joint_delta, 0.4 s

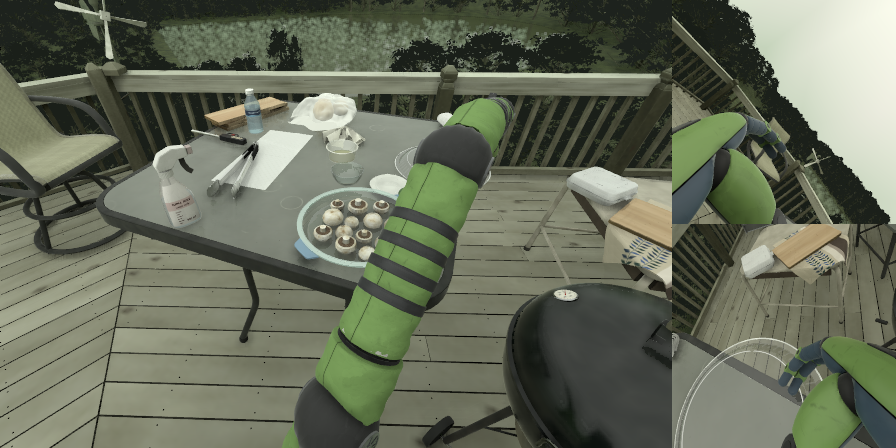R joints 117 21 17 63 6 41 77, -42 -1040 1070, 58 -51 -63, -81 -32 -49, 101, tips 15 -25 142, 23 93 144, 6 88 144. L joints -30 -17 -15 132 -59 -25 117, 491 81 1318, 24 -97 -2, -96 -24 -12, 118, tips 15 27 141, 23 -110 144, 6 -110 144. Torso joints 392. Camera 1 -81 1516, 28 -72 -63, -93 -36 0

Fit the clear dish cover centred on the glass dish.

R550557388408770673405465t500519502i500480500m500480500 L500500501500501501499500
